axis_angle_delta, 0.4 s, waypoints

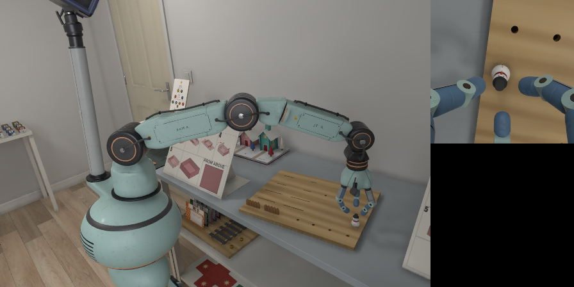R 455 -533 87, 3 -2 -100, 16 99 -2, 38, tips 0 -27 147, 23 14 147, -24 14 147. Base. Camera -400 -899 701, 59 72 -38, 74 -66 -10

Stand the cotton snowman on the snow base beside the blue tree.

position: 0.1 -0.3 -0.2; rotation: -0.31 -0.18 0.93 0.6; gripper: 3.9; thumb: 0.0 0.0 0.0; index: 0.0 0.0 0.0; middle: 0.0 0.0 0.0
base: 0.0 0.0 0.0
